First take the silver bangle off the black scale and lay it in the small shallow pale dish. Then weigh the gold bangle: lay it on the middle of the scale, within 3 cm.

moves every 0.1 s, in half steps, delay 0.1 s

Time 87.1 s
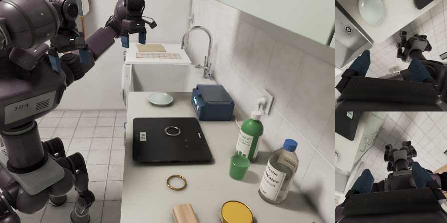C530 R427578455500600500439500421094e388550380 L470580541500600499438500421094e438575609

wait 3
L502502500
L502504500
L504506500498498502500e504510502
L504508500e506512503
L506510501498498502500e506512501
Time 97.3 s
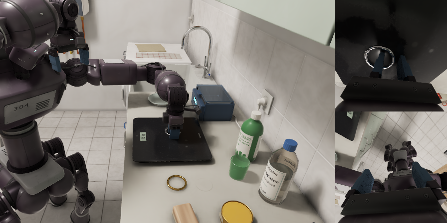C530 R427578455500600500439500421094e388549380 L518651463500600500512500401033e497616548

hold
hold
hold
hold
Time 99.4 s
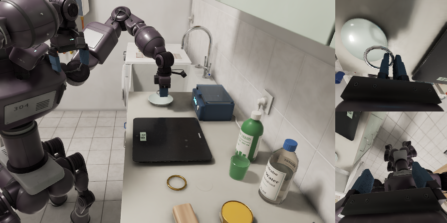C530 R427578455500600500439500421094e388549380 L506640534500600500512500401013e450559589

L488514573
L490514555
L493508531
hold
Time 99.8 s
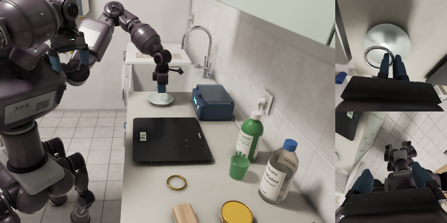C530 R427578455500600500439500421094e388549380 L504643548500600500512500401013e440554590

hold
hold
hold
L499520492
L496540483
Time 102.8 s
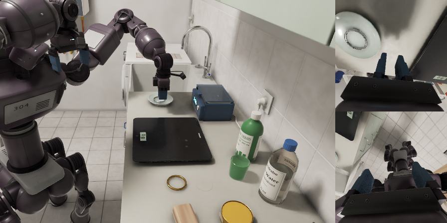C530 R428578455500600500439499421094e388549380 L506640522500600501512501401024e454562588

L515502395
L517502395
L517502395e598634444
L517504395e586620424
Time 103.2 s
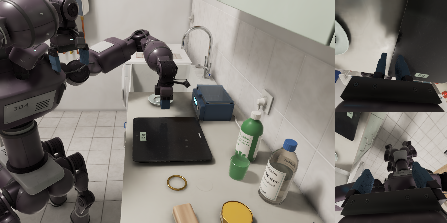C530 R427578455500600500439500421094e388549380 L509639499500600500512500401024e475584581

L515502395498500500500e574600407
L515502395e560580402
L515502395e549560396
L515502395e541542394
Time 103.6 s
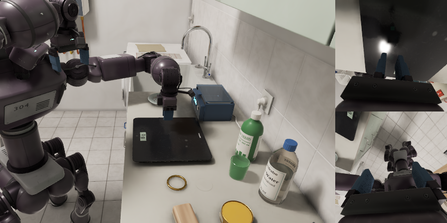C530 R428578455500600500439499421094e388549380 L512639475500600500512500401024e491607562

L517504397e533516397
L517504397500500500500e525508398
L517500397e516498399
L515500397e510490401
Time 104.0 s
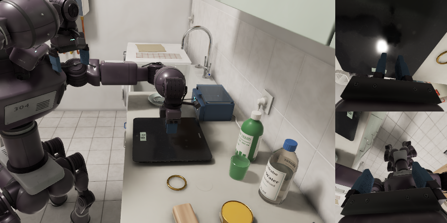C530 R428578455500600500439499421094e388549380 L515640452500600501511501401024e499613539

L517500397e504492398
L519504395e499500395
L517504395498500500500
L517502397
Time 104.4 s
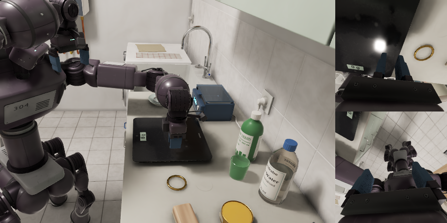C530 R428578455499600500439499421094e388549380 L518640429500600501511501401024e500612516

L516504401
L515510409
L514518419
L513522435
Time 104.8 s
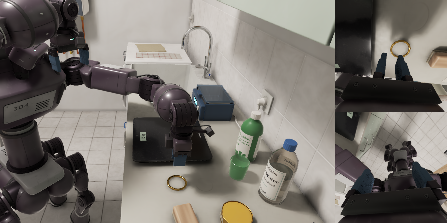C530 R427578455500600500439499421094e388549380 L521641408500600501511501401024e495611492

L511524453
L508516477
hold
hold
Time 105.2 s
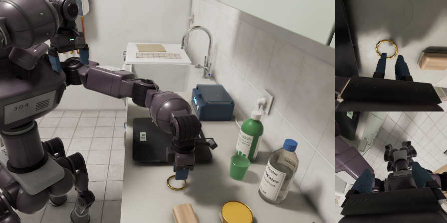C530 R427578455500600500439500421094e388549380 L522644399500600500511500401024e489611479

hold
L500502500
hold
R500500500 L502502500
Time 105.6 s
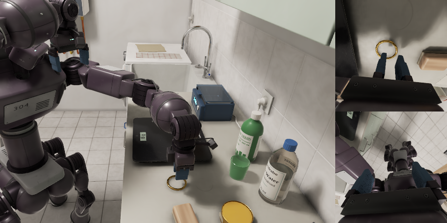C530 R427578455500600500439500421094e388549380 L522645399500600500511500401024e490611480

hold
hold
hold
L497518490500500500509
L496536481
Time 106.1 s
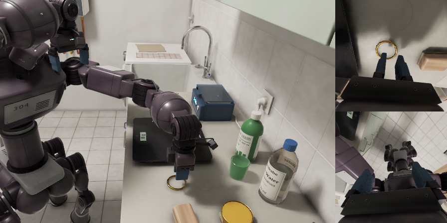C530 R427578455500600500439500421094e388549380 L522645399500600500511500401024e490611480

L496548481
L499546488
L498538496
L498526498
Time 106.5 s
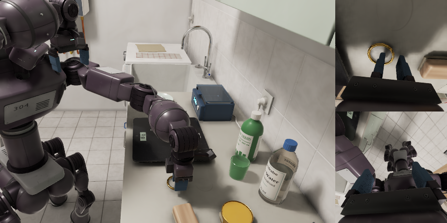C530 R428578455500600500439499421094e388549380 L521654396500600500511500401033e487616476

L500514500
hold
hold
L500502502500500500467
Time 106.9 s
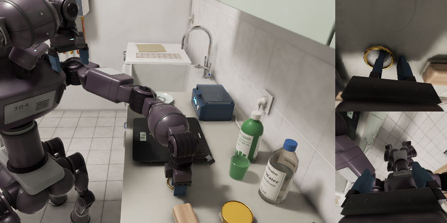C530 R427578455500600500439500421094e388549380 L521657395500600500511500401033e487617476

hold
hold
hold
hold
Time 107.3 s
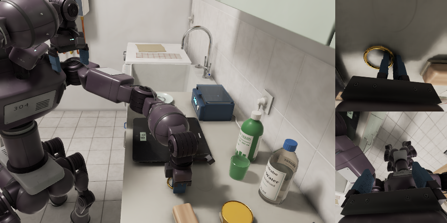C530 R427578455500600500439500421094e388549380 L521657395500600499511499401014e487618476

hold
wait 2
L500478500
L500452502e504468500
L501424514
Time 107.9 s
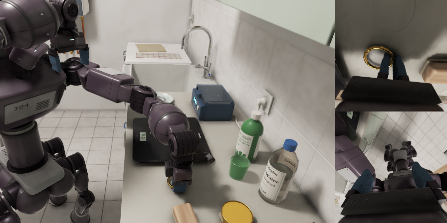C530 R428578455499600500439499421094e388549380 L521654396500600500511500401013e488617476

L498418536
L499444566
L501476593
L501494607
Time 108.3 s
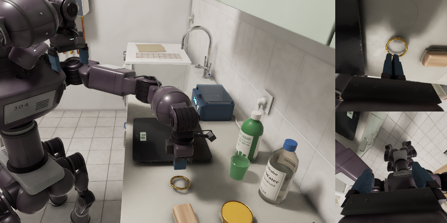C530 R427578455500600500439500421094e388549380 L521640406501600499511499401000e492610485

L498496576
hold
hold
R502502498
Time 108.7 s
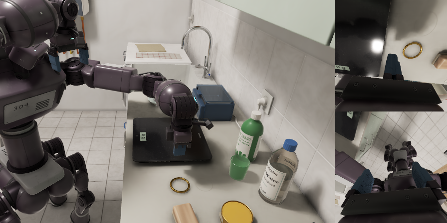C530 R427578455500600500439500421094e388549380 L521639419501600499511499401000e498612502

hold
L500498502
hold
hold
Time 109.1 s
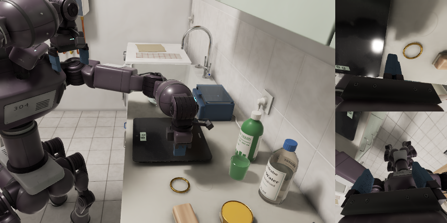C530 R427578455500600500439500421094e388549380 L521640419500600500511500401000e498612502

hold
L502504482500500500533
L502508462
L503514452
